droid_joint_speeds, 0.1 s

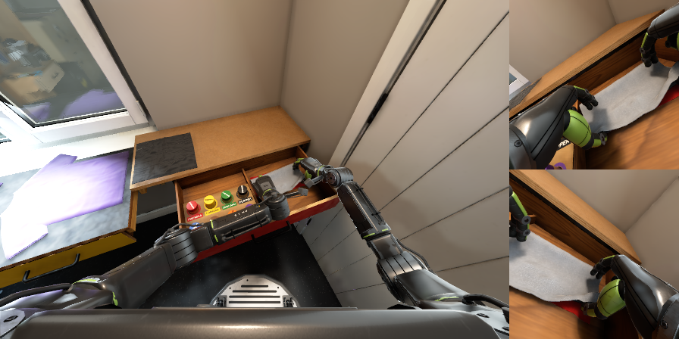R joints 21 26 -20 83 42 -42 -10, 584 -207 38, 24 16 -96, 89 34 29, 56, tips 15 11 124, 24 82 125, 6 83 125, -10 40 66, -22 39 60. L joints 33 0 -69 82 -22 -86 91, 498 -53 36, 31 -3 -95, -90 -34 -28, 56, tips 15 -11 124, 24 -82 125, 7 -82 125, -10 -40 66, -22 -39 59. Torso joints 351. Base. Head 0 50. Camera 99 -2 653, 64 0 -77, 0 -100 0

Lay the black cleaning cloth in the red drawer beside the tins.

[-0.02, 0.01, 0.01, 0.04, -0.01, -0.01, 0.02, 0.41, 0.000, 0.000, 0.000, 0.000, 0.000, 0.000, 0.000, 0.000, 0.000, 0.000, 0.000, 0.000, 0.000, 0.000, 0.000, -0.01, 0.01, 0.00, 0.02, 0.00, -0.01, 0.00, 0.42, 0.000, 0.000, 0.000, 0.000, 0.000, 0.000, 0.000, 0.000, 0.000, 0.000, 0.000, 0.000, 0.000, 0.000, 0.000, 0.000, 0.000, 0.000, 0.00, 0.00, 0.00]
